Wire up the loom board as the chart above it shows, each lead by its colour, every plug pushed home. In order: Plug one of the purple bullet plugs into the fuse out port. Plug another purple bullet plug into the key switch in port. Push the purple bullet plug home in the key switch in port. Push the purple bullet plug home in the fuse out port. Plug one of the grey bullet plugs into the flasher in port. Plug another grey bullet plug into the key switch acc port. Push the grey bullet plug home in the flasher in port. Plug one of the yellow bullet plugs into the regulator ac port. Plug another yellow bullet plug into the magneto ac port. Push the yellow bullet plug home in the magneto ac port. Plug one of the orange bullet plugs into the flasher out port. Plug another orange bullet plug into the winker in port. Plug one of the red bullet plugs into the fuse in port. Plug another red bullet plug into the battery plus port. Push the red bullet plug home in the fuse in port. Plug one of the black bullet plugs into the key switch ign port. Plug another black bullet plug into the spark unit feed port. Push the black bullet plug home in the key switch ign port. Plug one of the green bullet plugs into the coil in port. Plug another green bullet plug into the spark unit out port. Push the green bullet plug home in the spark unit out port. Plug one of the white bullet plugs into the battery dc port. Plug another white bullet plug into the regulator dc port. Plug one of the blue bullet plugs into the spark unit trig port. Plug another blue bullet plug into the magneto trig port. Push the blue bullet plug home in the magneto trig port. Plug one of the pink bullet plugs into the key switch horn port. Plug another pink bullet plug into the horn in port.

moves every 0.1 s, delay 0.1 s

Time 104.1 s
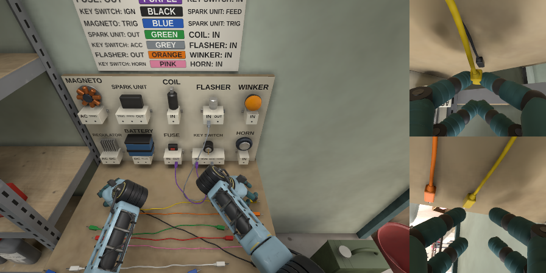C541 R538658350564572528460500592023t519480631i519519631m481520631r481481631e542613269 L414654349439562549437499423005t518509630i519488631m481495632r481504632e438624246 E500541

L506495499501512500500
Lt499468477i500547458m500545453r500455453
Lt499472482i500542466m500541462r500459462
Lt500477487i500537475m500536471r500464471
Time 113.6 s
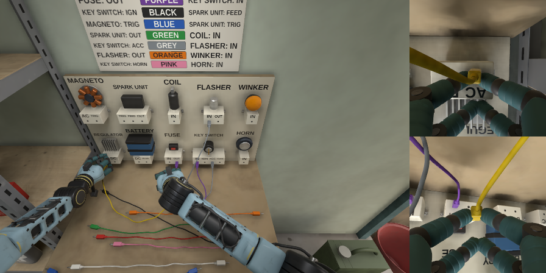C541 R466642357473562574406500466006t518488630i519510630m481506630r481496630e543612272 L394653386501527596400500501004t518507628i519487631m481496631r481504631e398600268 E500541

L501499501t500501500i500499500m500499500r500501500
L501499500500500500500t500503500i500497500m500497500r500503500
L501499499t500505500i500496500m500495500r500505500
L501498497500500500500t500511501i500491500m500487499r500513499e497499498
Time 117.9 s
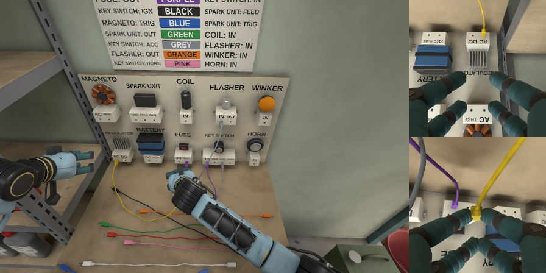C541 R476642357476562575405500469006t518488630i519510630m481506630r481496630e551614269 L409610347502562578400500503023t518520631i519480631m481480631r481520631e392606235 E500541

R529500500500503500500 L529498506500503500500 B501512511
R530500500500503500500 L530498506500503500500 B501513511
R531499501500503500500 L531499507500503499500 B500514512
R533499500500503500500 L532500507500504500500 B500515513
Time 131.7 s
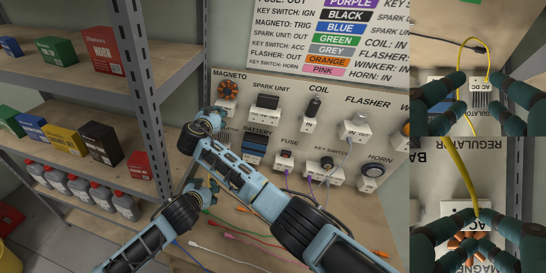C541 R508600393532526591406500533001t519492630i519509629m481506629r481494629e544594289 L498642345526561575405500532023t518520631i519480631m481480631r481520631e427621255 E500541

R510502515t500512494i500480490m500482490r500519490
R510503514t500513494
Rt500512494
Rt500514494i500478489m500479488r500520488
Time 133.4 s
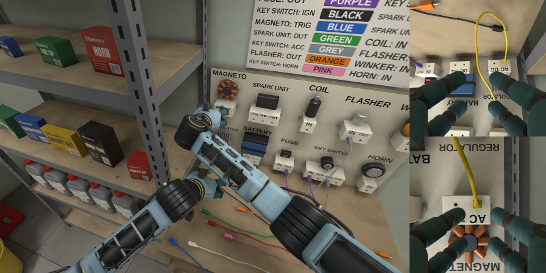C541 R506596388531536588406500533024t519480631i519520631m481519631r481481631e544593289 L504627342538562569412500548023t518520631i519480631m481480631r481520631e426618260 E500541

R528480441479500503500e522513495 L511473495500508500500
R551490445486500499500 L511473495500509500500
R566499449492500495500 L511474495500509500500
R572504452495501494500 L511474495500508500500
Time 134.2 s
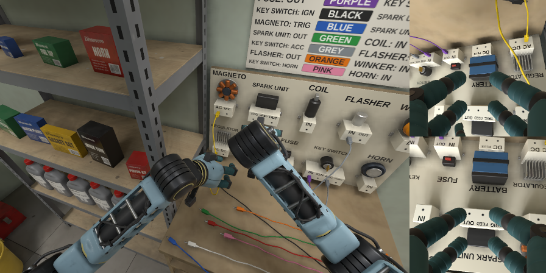C541 R541595352535557574407509536023t519481631i519520631m481519631r481480631e569608277 L511611339550562561422500563023t518520631i519480631m481480631r481520631e427613269 E500541

R558539452502523506500
R556542452503525506500
R549548455502528506500
R540557460501531505500e495520449
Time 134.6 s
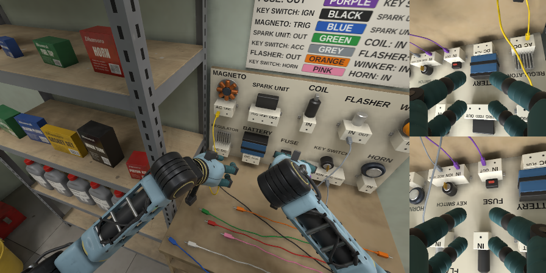C541 R561609336549558565420501560023t519481631i519520631m481519631r481480631e582615259 L511610340550562561423500563023t518520631i519480631m481480631r481520631e427613270 E500541

R524568469500535503500e461526456
R510574477498536502500e434526465
R499566484497532501500e430519478
R495551489497524500500e440510488 L498500499
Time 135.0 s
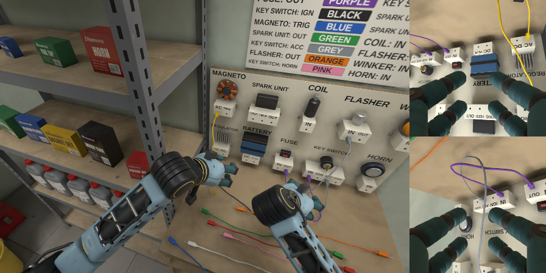C541 R570632326568561541450498586023t519481631i519520631m481519631r481480631e574623243 L511610340550562561422500563023t518520631i519480631m481480631r481520631e427613270 E500541

R496530493498514500500e462504494
R498514496
R500504497500502500500
hold
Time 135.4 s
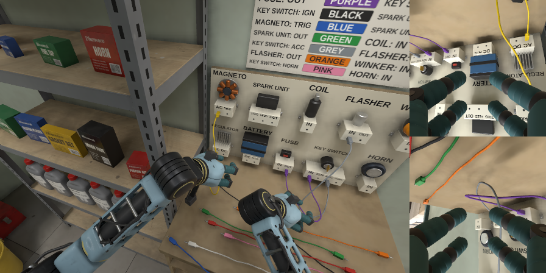C541 R569642324574562528465500594023t519481631i519520631m481519631r481480631e558625240 L511610340550562561422500563023t518520631i519480631m481480631r481520631e427613270 E500541

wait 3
R500499500
R499499500
hold
hold
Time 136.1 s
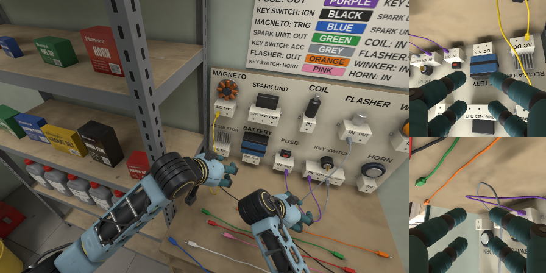C541 R569643324574562527465500594023t519481631i519520631m481519631r481480631e558625240 L511610340550562561422500563023t518520631i519480631m481480631r481520631e427613270 E500541

hold
hold
B500493493
B500481482
B499468469
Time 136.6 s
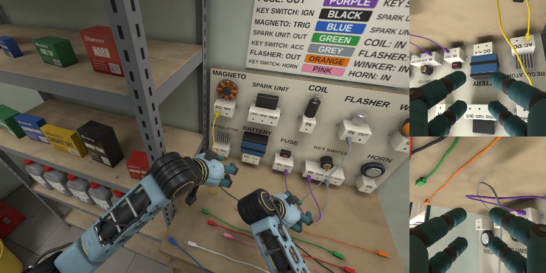C541 R570642324574561528465500594023t519481631i519520631m481519631r481480631e559625240 L511610340550562561422501563023t518520631i519480631m481480631r481520631e428613270 E500541

B498457458
B497448450
B497443446
B496442444
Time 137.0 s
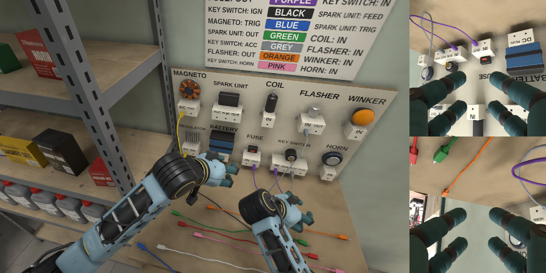C541 R570643323574562527465500594023t519481631i519520631m481519631r481480631e559625239 L512610339550562561423500563023t518520631i519480631m481480631r481520631e428613270 E500541

B496444445
B497449450
B498457458
B499468469
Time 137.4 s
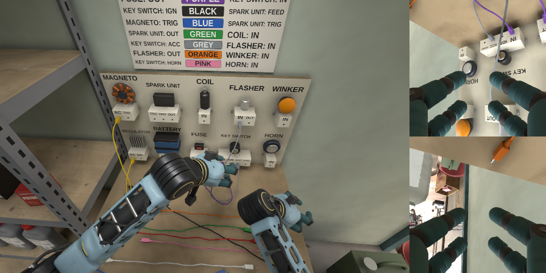C541 R569643324574562528465500594023t519481631i519520631m481519631r481480631e557625240 L511610339550562561422500563023t518520631i519480631m481480631r481520631e426613270 E500541

B499481481
hold
hold
hold
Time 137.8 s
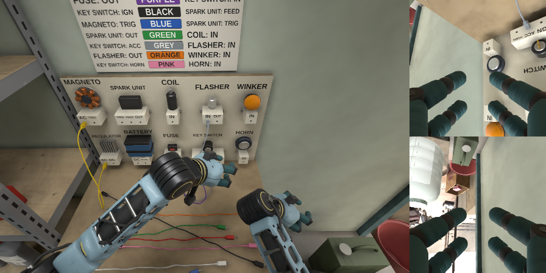C541 R568643324574562528465500594023t519481631i519520631m481519631r481480631e555625240 L510610340549562561422500563023t518520631i519480631m481480631r481520631e425613270 E500541

hold
hold
hold
hold
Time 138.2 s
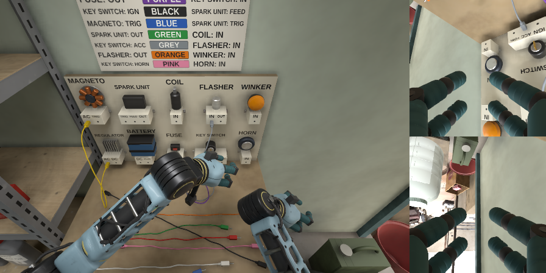C541 R569642324574562527465500594023t519481631i519520631m481519631r481480631e558625240 L511610340550562561422500563023t518520631i519480631m481480631r481520631e428613270 E500541

hold
L490504489500493500500
L482510478500485500500
L471516464500476500500
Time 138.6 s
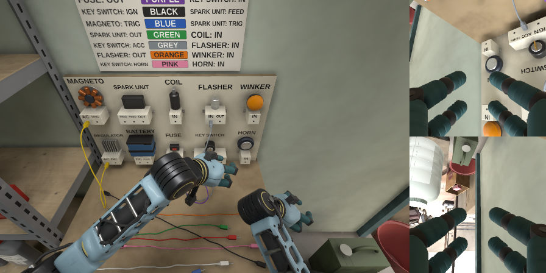C541 R569642324574562528465500594023t519481631i519520631m481519631r481480631e558625240 L510610339549562562421500562023t518520631i519480631m481480631r481520631e427613269 E500541

L463521456500469500500
L457523456500464500500
L455524463500462500500
L455525473500462501500
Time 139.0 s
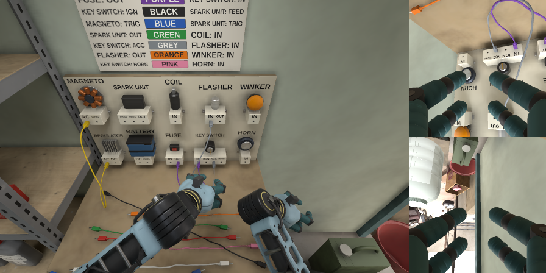C541 R569642324574562528465500594023t519481631i519520631m481519631r481480631e558625240 L498617326526562574406501533023t518520631i519480631m481480631r481520631e424620255 E500541

L455525483500462501500
L455526490500462501500
L455525495500461501500
L455525497500461501500
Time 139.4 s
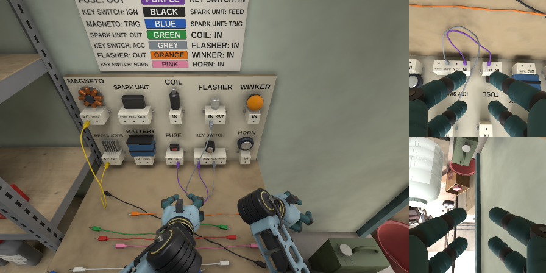C541 R569643324574562527465500594023t519481631i519520631m481519631r481480631e558625240 L482626319491562578401501488023t518520631i519480631m481480631r481520631e425623244 E500541

L455525498500462501500e521506484
L455525501501462500500e531506478
R498500500500499500500 L455525505500462500500e543505477
R488501504500495500500e489500497 L455526512500462501500e546502490
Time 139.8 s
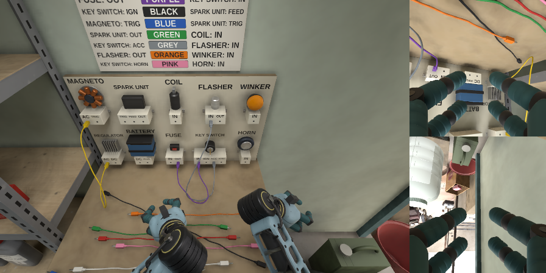C541 R569642324574562528465500594023t519481631i519520631m481519631r481480631e558625240 L465635319458562566416501446023t518520631i519480631m481480631r481520631e431625238 E500541

R475502510500489500500e483500497 L455526520500462501500e546498508
R457504517500481500500 L454526531500462501500e543494529
R444505523500476500500 L455527538499463499500e534489548
R436506526501472500500 L461530539498464496500e519484561
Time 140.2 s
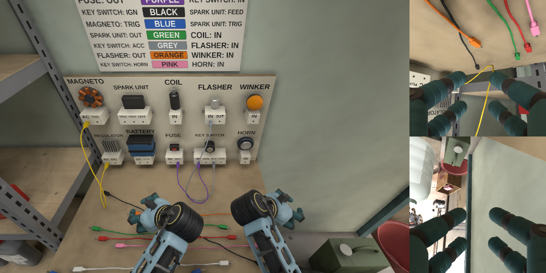C541 R561643327570562535455501589023t519481631i519520631m481519631r481480631e553625240 L448644326432561540449500414023t518520631i519480631m481480631r481520631e446625239 E500541

R436506526501472500500 L468532533498466492500e506480563
R446505521501476500500 L479529520499473490500e502482548
R459503515500482501500 L489523508499481489500
R477501508500489501500 L496513501500490492500
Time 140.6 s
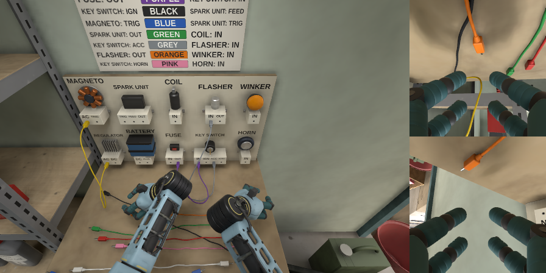C541 R540645336556561556429501571023t519481631i519520631m481519631r481480631e550625242 L436655336426567509488500401023t518520631i519480631m481480631r481520631e451619259 E500541

R490500502 L500505499500496495500
hold
hold
hold
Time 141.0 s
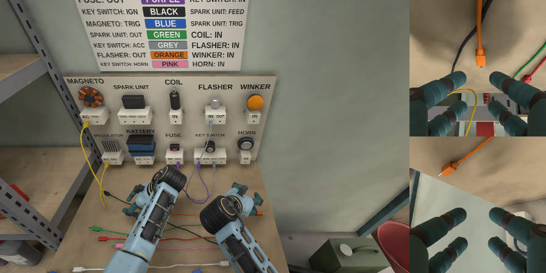C541 R534646339550562561423500564023t519481631i519520631m481519631r481480631e550624244 L435658337430572502497500400023t518520631i519480631m481480631r481520631e452617262 E500541

L498504499500497505500
L497509497500494510500
L497514497500493512500
L498516497500495510500
